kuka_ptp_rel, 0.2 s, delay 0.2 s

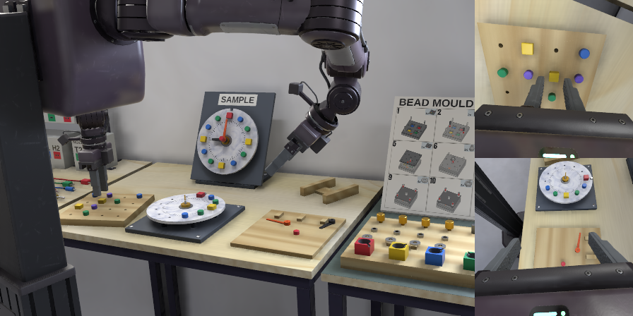R joints 81 60 -104 95 -60 37 13, 411 -188 189, -28 64 -72, 92 40 0, 110. L joints 65 86 -113 119 -47 -23 56, 260 359 58, 0 0 -100, 85 52 0, 30. Torso joints 887. Base. Camera -530 -1083 571, 65 71 -27, 73 -68 -7

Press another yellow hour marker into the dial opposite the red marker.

R: PTP_REL {A1 0.00, A2 -0.05, A3 -0.01, A4 -0.07, A5 -0.01, A6 0.03, A7 -0.01}
L: PTP_REL {A1 -1.31, A2 -1.56, A3 -0.56, A4 -1.75, A5 2.08, A6 -0.13, A7 -0.54}
